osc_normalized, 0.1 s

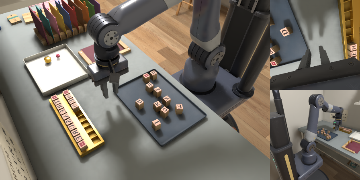R 488 -19 852, 1 0 -100, 100 -1 1, 26. Base. Camera 706 423 1390, -39 -55 -74, -82 58 0

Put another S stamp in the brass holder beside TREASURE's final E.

[-0.142, 0.064, -0.007, -0.003, 0.005, -0.013, 0.53, 0.000, 0.000, 0.000]
